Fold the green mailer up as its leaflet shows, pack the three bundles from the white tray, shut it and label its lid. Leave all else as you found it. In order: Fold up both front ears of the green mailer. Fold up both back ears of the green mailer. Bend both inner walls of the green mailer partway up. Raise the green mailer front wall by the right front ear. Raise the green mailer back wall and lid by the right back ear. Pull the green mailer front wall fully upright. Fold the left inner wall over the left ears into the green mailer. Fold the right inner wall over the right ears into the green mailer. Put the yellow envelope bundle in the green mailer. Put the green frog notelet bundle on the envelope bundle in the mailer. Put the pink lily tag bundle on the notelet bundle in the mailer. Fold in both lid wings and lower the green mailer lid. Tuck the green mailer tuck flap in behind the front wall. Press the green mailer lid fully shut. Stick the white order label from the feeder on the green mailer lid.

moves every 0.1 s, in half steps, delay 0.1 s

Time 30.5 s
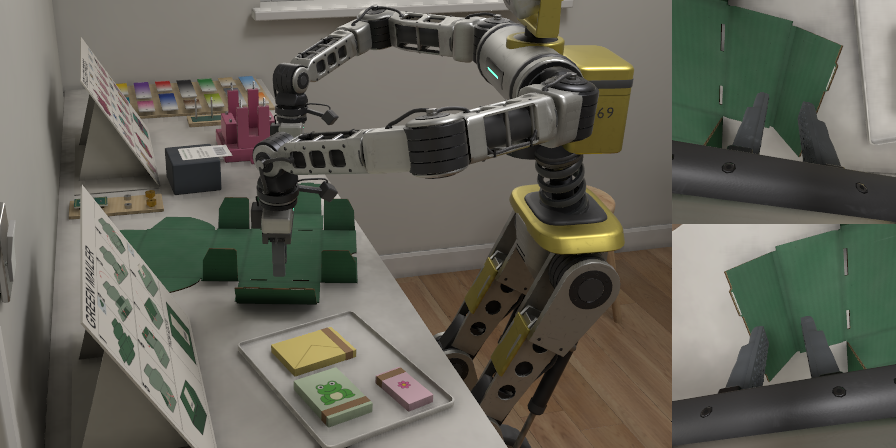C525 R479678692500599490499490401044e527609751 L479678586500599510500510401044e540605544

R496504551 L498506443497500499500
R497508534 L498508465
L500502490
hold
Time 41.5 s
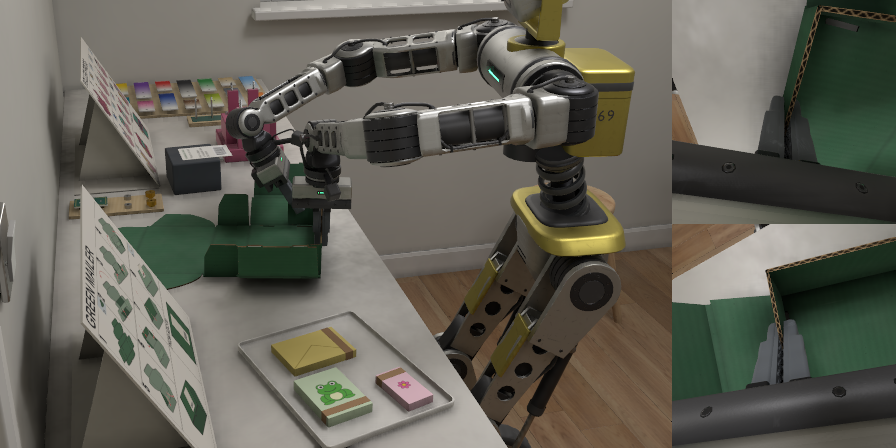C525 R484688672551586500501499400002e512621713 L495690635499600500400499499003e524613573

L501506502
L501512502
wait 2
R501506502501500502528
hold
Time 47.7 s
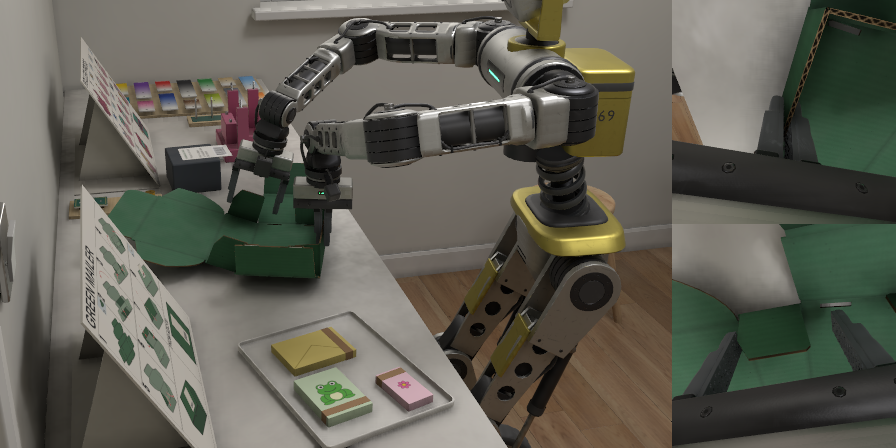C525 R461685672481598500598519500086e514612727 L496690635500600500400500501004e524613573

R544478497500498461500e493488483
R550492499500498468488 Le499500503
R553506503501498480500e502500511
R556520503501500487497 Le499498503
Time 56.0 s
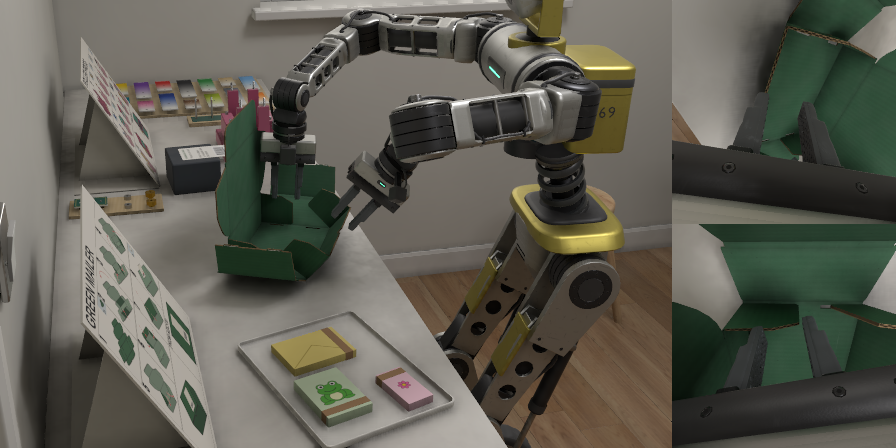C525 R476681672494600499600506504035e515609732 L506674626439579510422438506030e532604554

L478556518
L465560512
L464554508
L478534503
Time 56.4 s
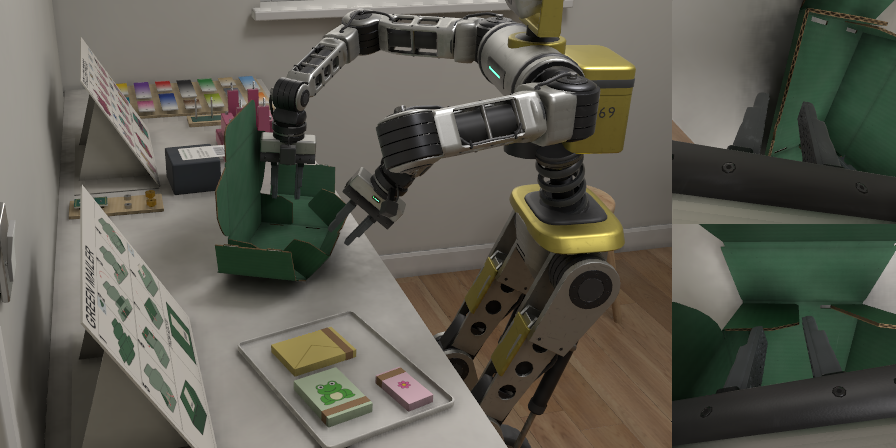C525 R476681672494600499600506504035e515609732 L503685630439578510423438514030e529611560

hold
hold
L499500498500500500470
L497500499
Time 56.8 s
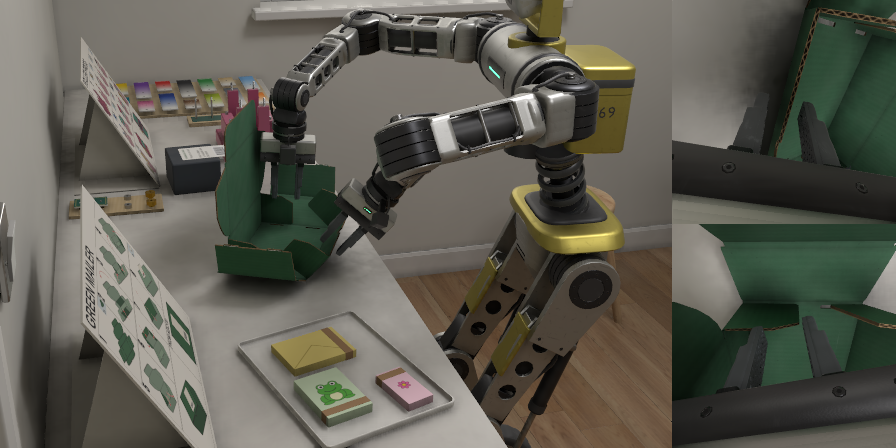C525 R476681672494600499600506504035e515609732 L500689631439578510423438514028e529613561

hold
hold
L498502501501500497500
L496498501497500485500
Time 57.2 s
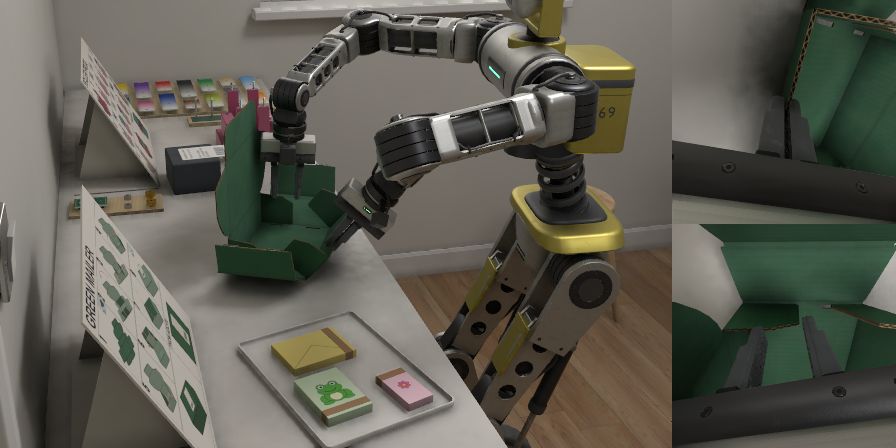C525 R476681672494600499600506504035e515609732 L500689630439578510423438514003e529613561

L491496501494500470500
L488496501493500466500e492458513
L487496502493500466500
L487498502493500466500
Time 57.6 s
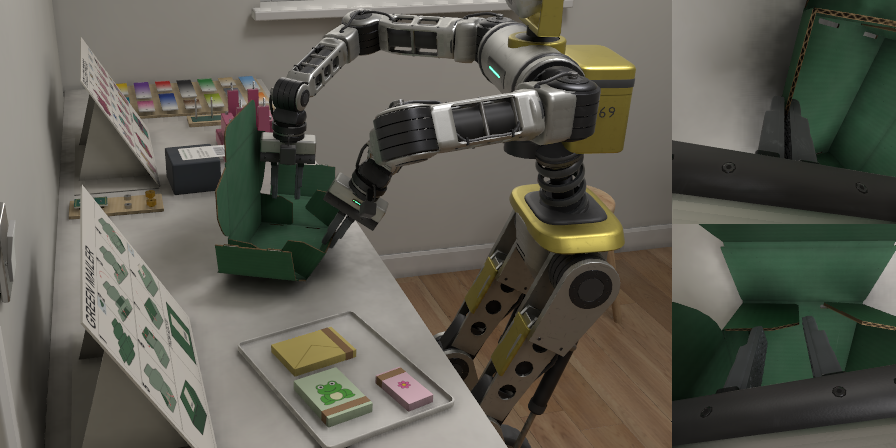C525 R476681672494600499600506504035e515608732 L498688631456590507412456516003e527605563

L487498502493500466500
L487500502493498466500
L486502500493498466500
L486502500493500466500
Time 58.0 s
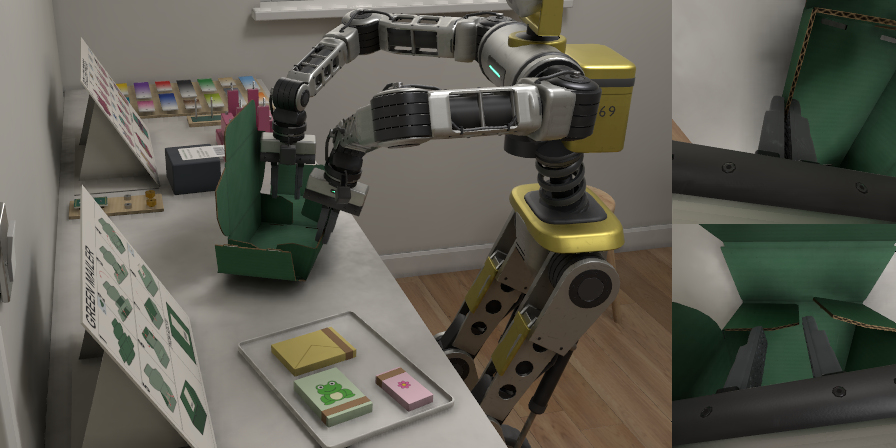C525 R476681672494600499600506504035e515608732 L495686631478597504404478517003e526603567

L487504502493500468500
L493508500496500481500
L497512499
L500512500499500498500
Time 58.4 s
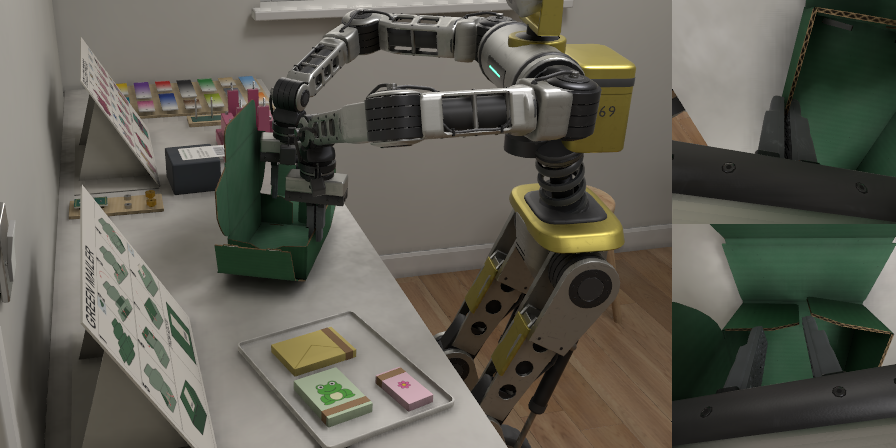C525 R476681672494600499600506504035e515608732 L493686632499600500402499518003e524605572

hold
hold
R501510502501500494500
R506510501502502489500
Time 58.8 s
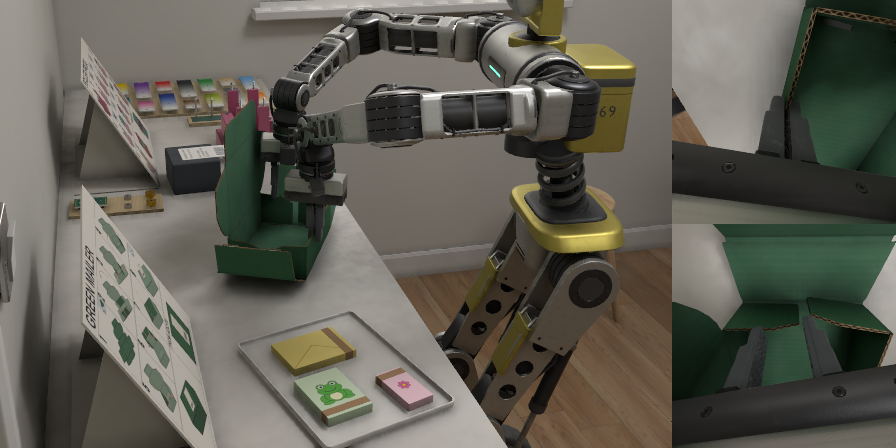C525 R476681672494600499600506504036e515608732 L493686632499600500402499518003e524606572

R510510500500506483510
R514508500500506478500
R513508498499506481513
R513508498500506486500
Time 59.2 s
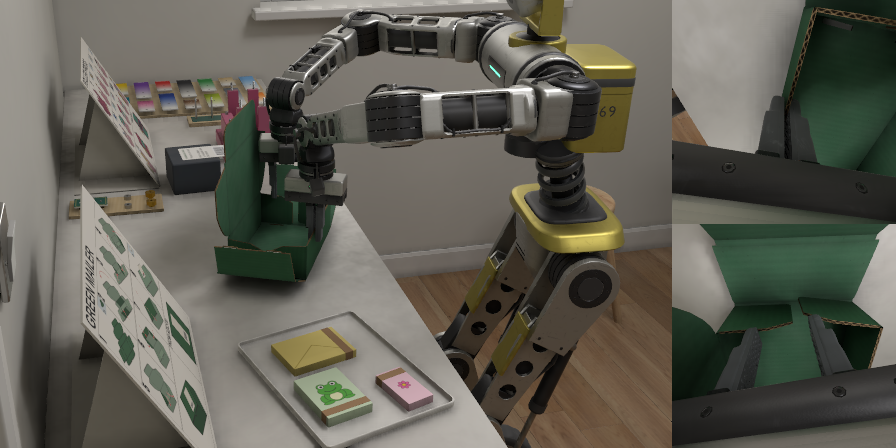C525 R478680672504600500600496500055e515609730 L493686632499600500402499518003e524606572

R512512499500506493510
R514512500501506497500
R513514501502506499511
R510514500501504504500 L502512499
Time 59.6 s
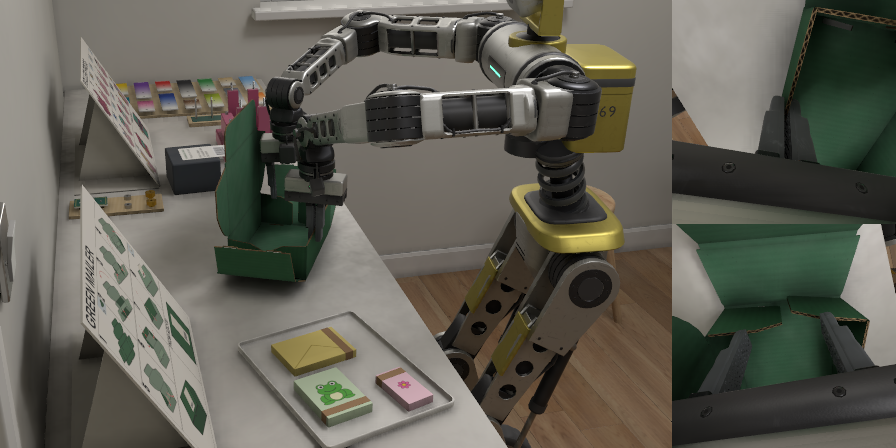C525 R481680671506600500600494496076e515609731 L493686632499600500402499518003e524606572

R504518502501502512500
R501516502501504509500
R501516502501506502500
hold
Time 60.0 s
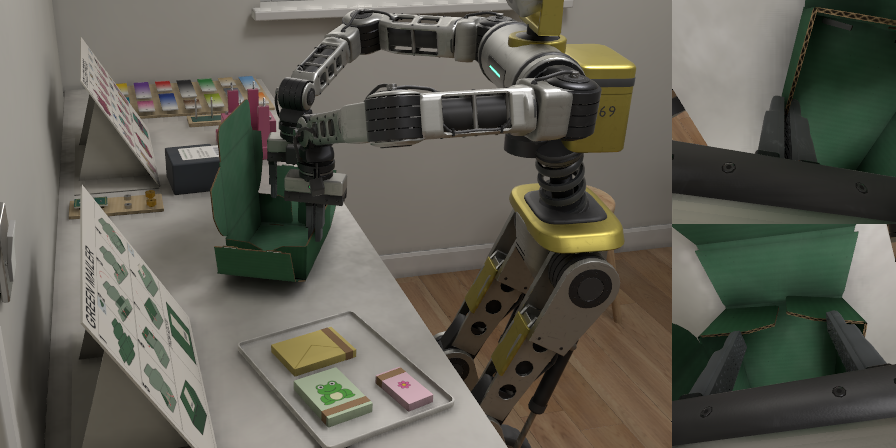C525 R481681671498600500600502493078e516608732 L493686632499600500402499518003e524606572

R502516499
R502516499500502500500
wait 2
L502512499499500498527
hold
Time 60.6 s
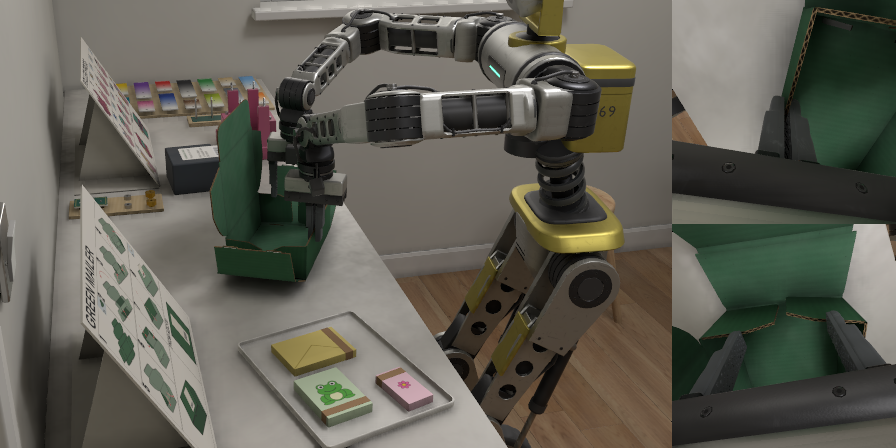C525 R481681671498600500600502492078e516608732 L493686632499600500402499518003e524606572

hold
hold
L500496500500496500500
L498476501505486504500e503480491
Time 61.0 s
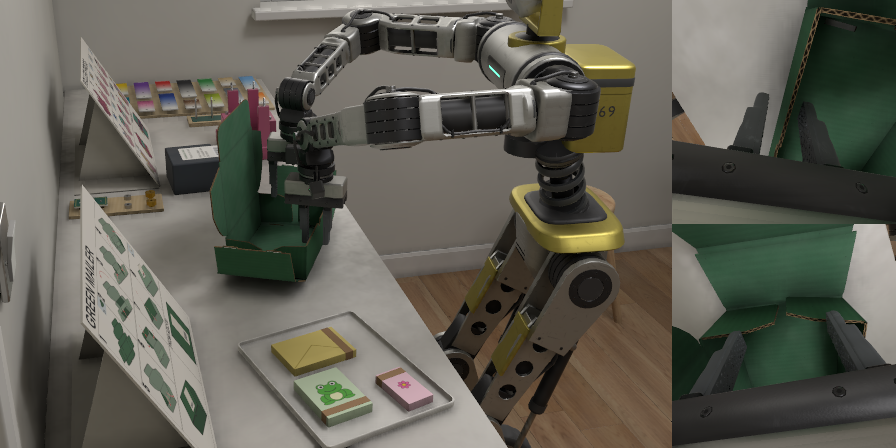C525 R481681671498600500600502492078e516608732 L493688632500600500402500518030e524606572

R502516499500502500494 L496454501509474506500e509466477
L497444499510468508500
R501516497 L494444499512466506490
L492450491512466506500
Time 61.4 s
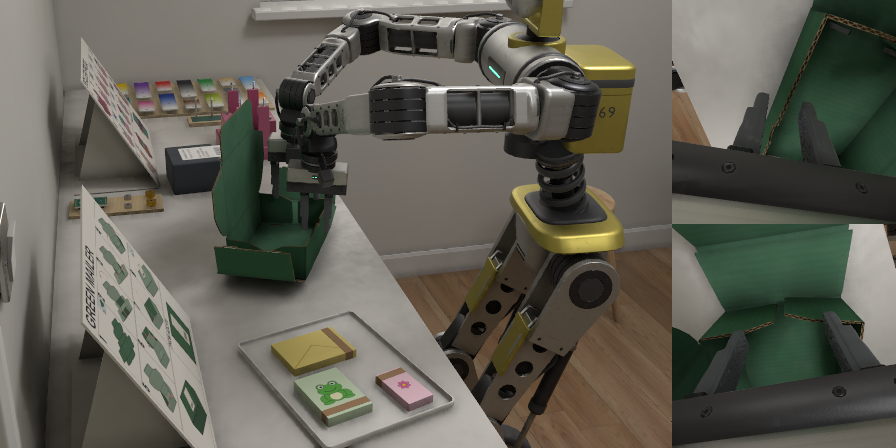C525 R482681671499600500600501491073e516609732 L493679632495600505400495501030e526601568

L489458484511468505500
L484470477509468506500
L480478470510466508500
L477486460510466508500
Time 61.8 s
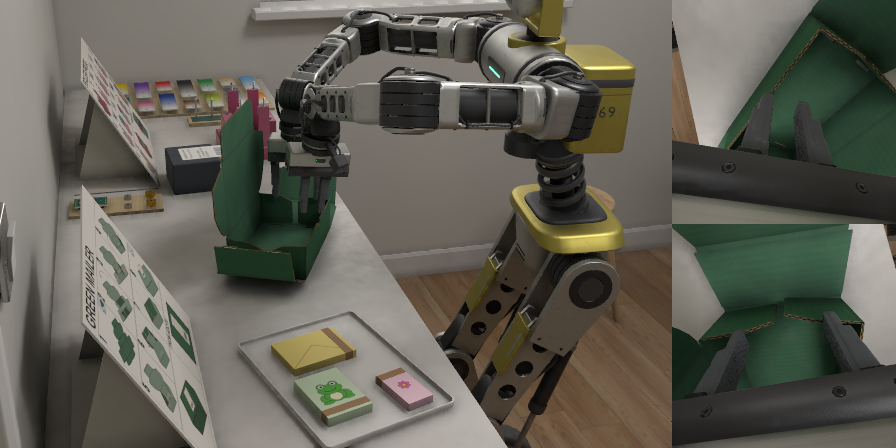C525 R482681671499600501600501491072e515609732 L490669628487598511405491472020e530596559

L474492452512468506500e525494459
L470494450512468506500
L470494450510468508500
L472496449510468508500
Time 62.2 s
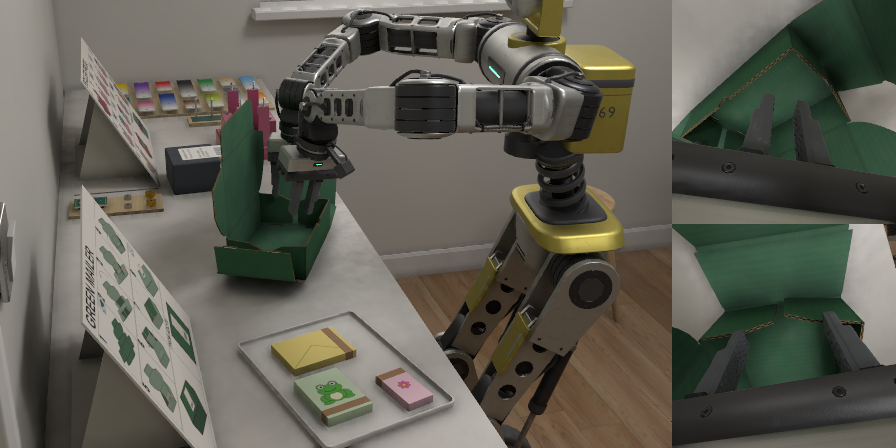C525 R482681671499600501600501491072e515609732 L484666618478596515415489448020e536596550

L472496449510468508500
L469496451510466508500
L467498452512466506500
L464500452512468506500
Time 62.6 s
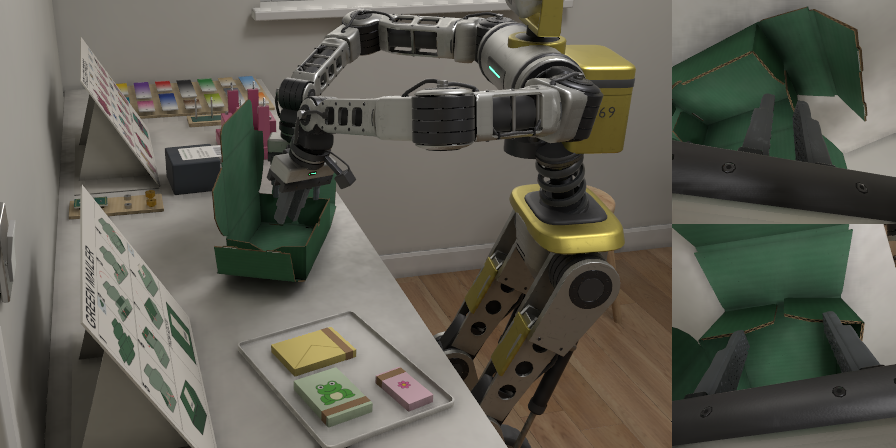C525 R482681671499600501600501491072e515609732 L479665608469594516430489430020e540597545

L461504454510468508500e513500487
L458504453510468508500e507500493
L459504455510466508500e509512489
L459508455510466508500e508516490
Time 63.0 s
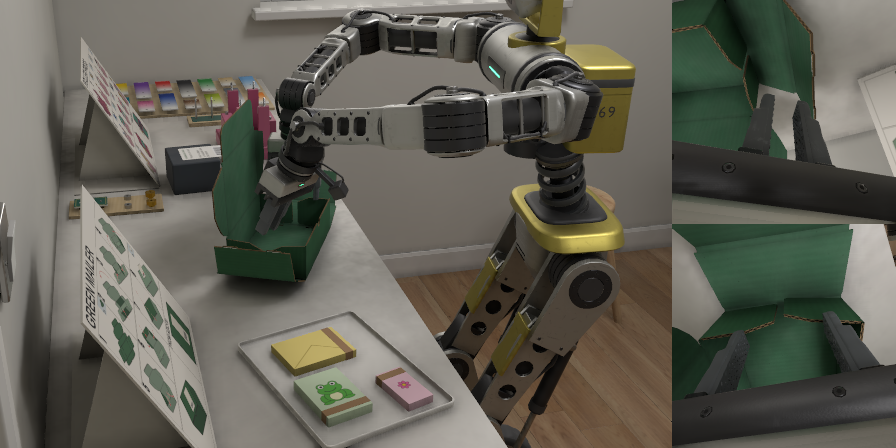C525 R482681671499600500600501491072e515609732 L470665596459590515453493412020e544599540

L458506456510468508500e504510495
L458506456510468508500e502510496
L461506457509470506500e502512496
L476504473507480503500e500504500
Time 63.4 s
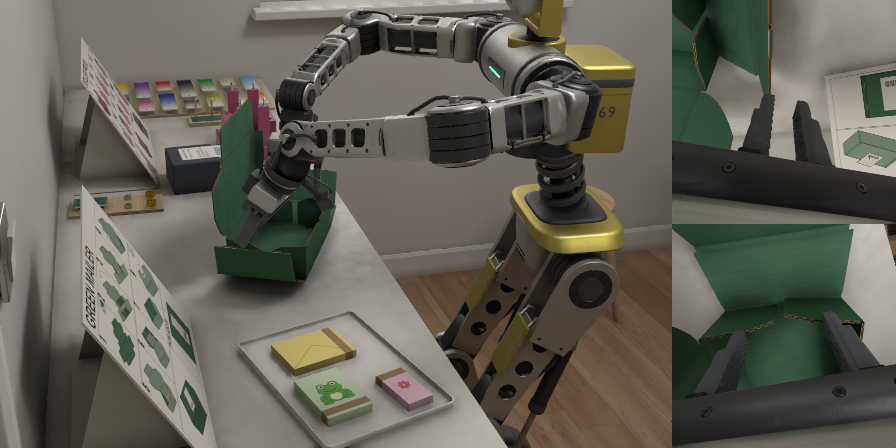C525 R482681671499600501600501491072e515608732 L461667587451586510476498403020e544601540

hold
hold
hold
R503514501500500500495 L498536501
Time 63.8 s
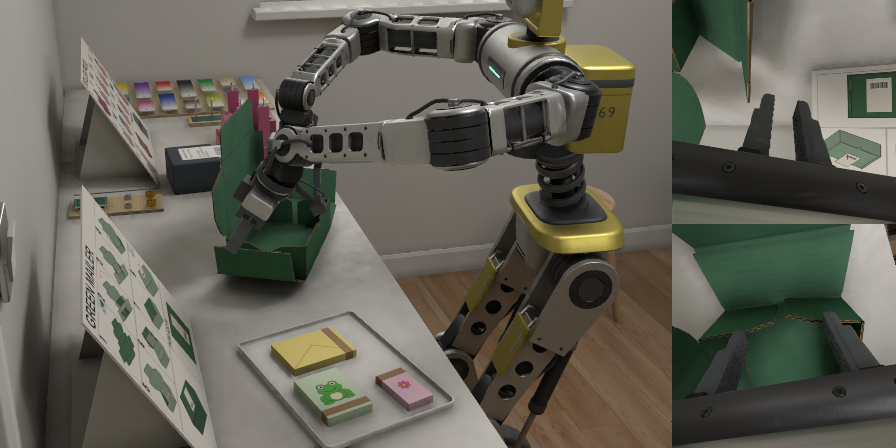C525 R482681671499600500600501491072e515609732 L459667584450586509482500402020e544601540

R504514499 L500566507499502503500
L504548527
R500514500 L508508548500500500500
L510492556
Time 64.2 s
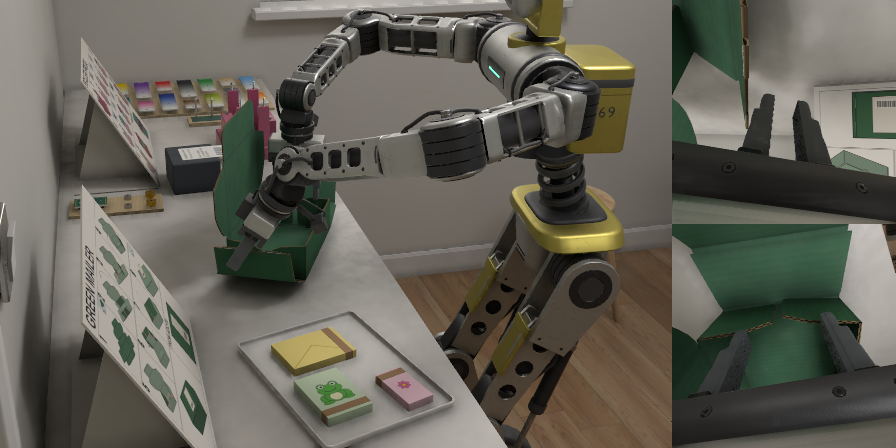C525 R482681671499600501600501492067e516609732 L459676587449585509481500402020e542605541

L510492556500500500516e480486524
Re500498500 L509488552e480488524
L510484549500500500517e483488521
L508490548e483496521
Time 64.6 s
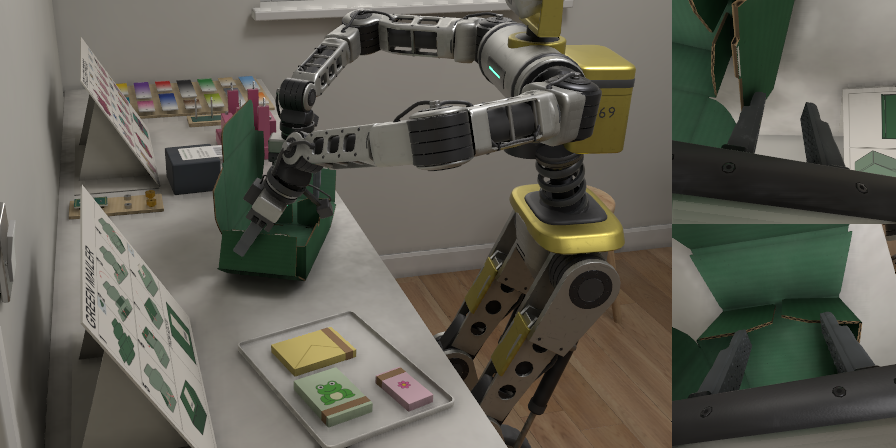C525 R482681671499600500600501492068e515608732 L462673600449585509482500402048e538603547

L508498550e481500525
L510506554
L509512555
L508522558
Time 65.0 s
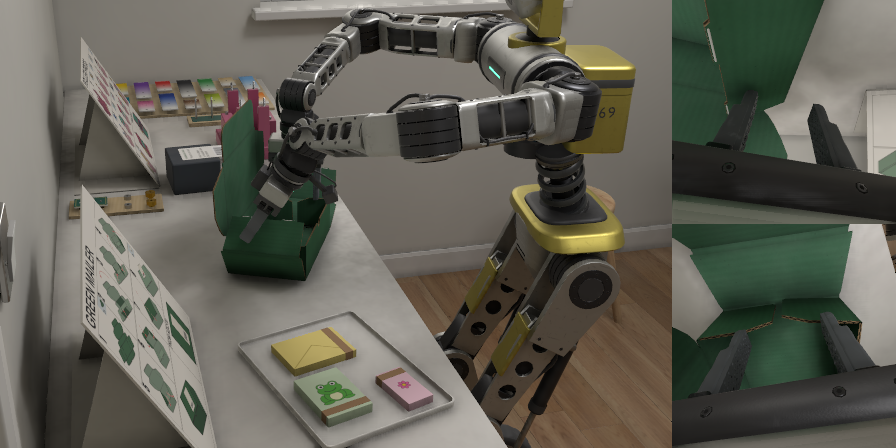C525 R482681671499600500600501492068e515608732 L464672610449585509482500402050e534603551

L507528553
L505534535
L501536516
L499540503
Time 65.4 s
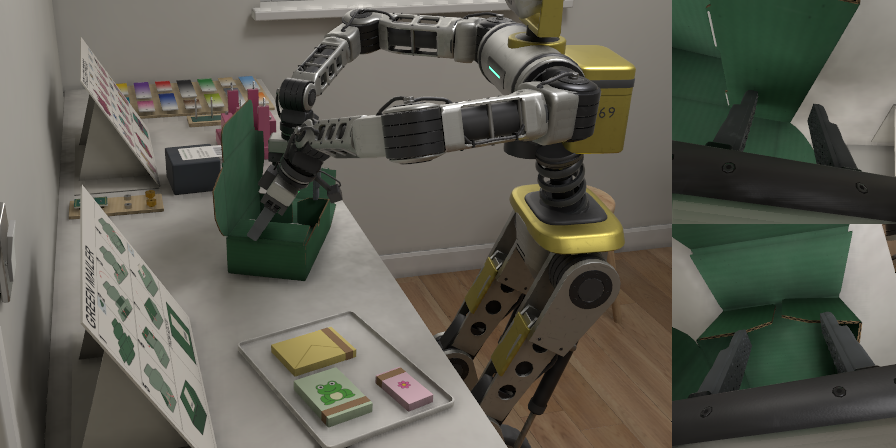C525 R482681671499600500600501492067e515608732 L466678621449585509482500402049e530608558

L499540498499502498494e497516507
L498540494e497516507
L498536489500500500490e502516499
L498534487e502518499
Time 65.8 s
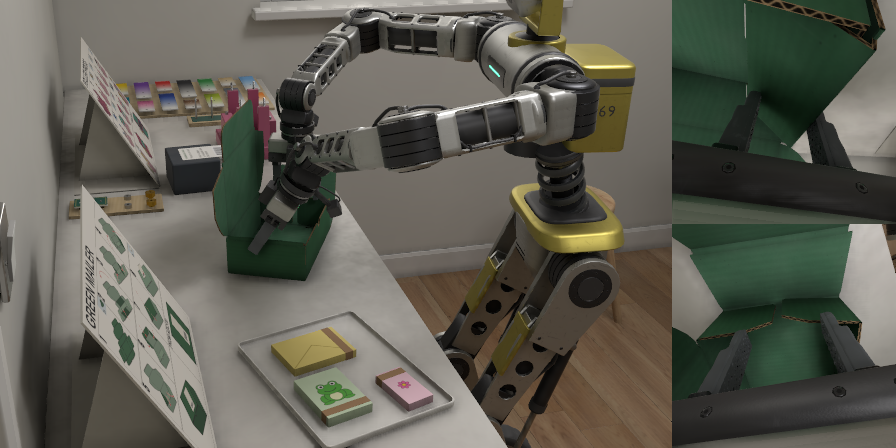C525 R482681671499600500600501492067e515608732 L465685621449585509481499402044e529610559

L496528488500500500488e502512499
L493524486493500505500
L490526485488500508500
L490520485
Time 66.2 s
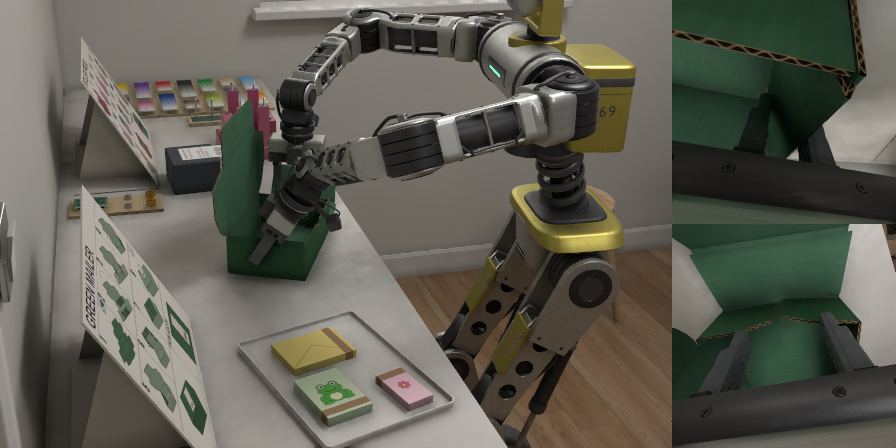C525 R482681671499600500600501491066e515608732 L465691618447584508481497402023e529614560

L492508488494498502500
hold
hold
hold
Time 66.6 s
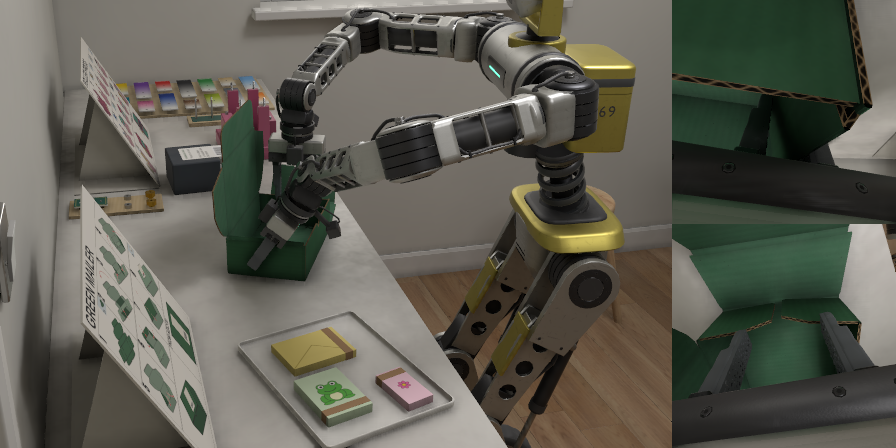C525 R482681671499600500600501491067e515608732 L464692618445584506481494402023e529614560

L494502492498498501477
hold
hold
hold
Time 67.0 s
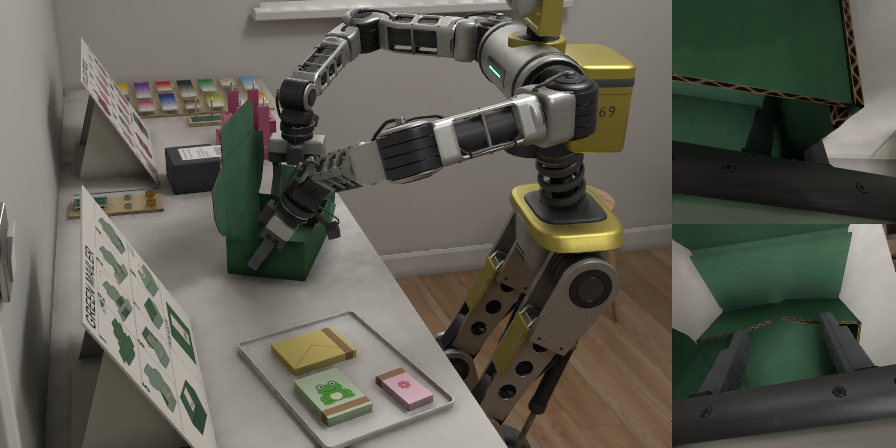C525 R482681671499600500600501491067e515608732 L464692617445584506481495402015e530614560

L496500498496498501495
hold
L496508498
L497518499
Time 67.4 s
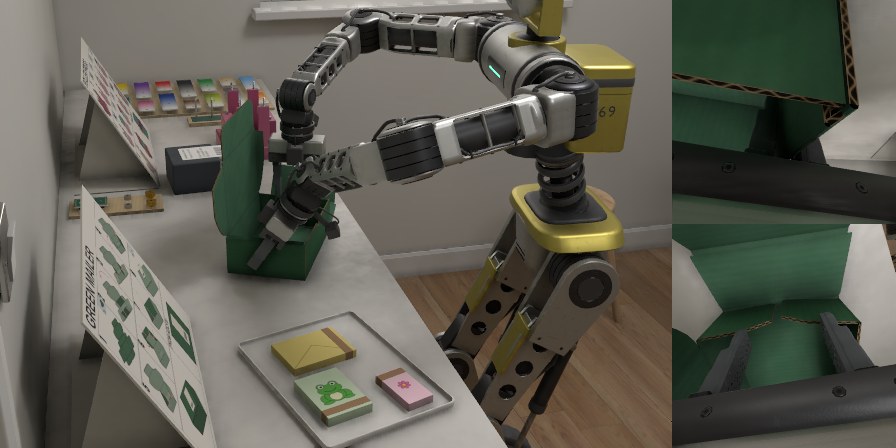C525 R482681671499600500600501491067e515608732 L464692617446584506481496402013e530614560

L499526498
L499536498
L500540500
L500546500
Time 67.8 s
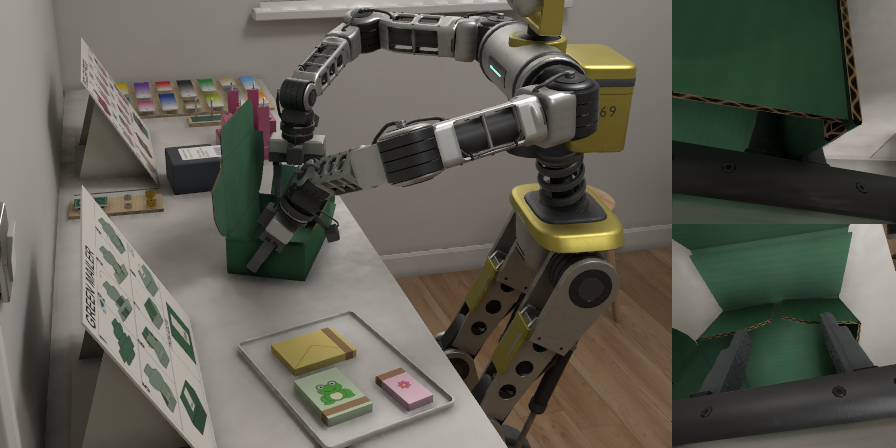C525 R482681671499600500600501491066e515608732 L464694617445583505482495402013e529616560

L500548500
L499546503499502503506
L499542503499502503510
L499540503499502503503
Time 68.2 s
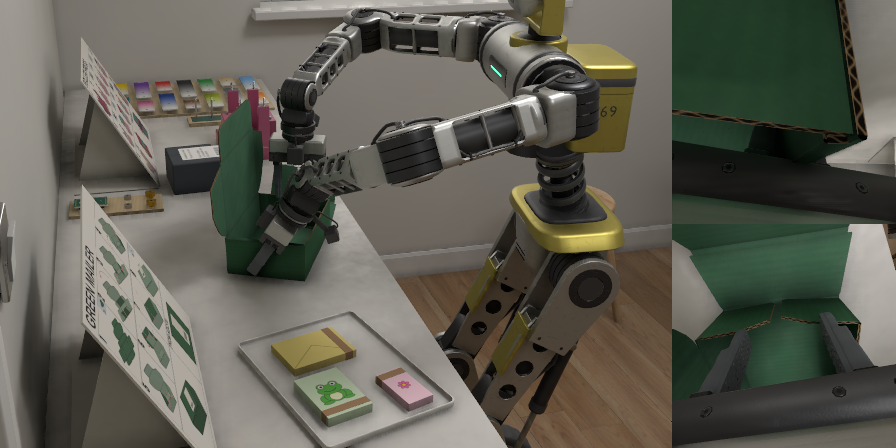C525 R482681671498600500600502491066e515608732 L464695617447584504482494402023e529616561

hold
hold
hold
hold
hold
